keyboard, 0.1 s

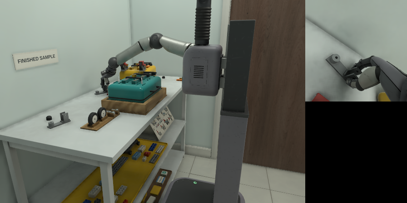R -313 367 1418, 0 100 0, -69 0 72, 23, tips 13 21 105, 20 56 105, 5 56 105, -9 34 55. Base. Camera 1153, 0 31 95, 100 1 0

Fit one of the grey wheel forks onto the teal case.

> r6 x16 thumb 0 3 -1 index 0 -2 0 middle 0 -2 -1 ring 0 0 -1
